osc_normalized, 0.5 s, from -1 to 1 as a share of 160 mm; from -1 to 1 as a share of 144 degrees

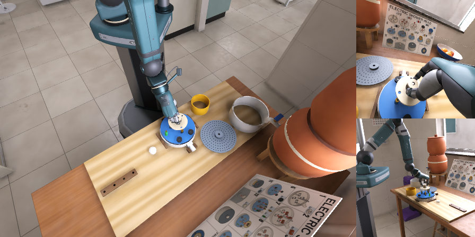R 372 343 140, -11 32 -94, 94 34 0, 14, tips 16 26 124, 15 65 126, 6 45 63. Base. Camera 732 419 748, -51 -10 -86, -23 97 2

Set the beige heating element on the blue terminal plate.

[-0.001, 0.003, -0.001, -0.030, -0.014, 0.037, 1.00, 0.001, -0.006, 0.001, 0.003, 0.007, -0.001, 0.000, -0.001, 0.013, 0.000, 0.000, 0.000]
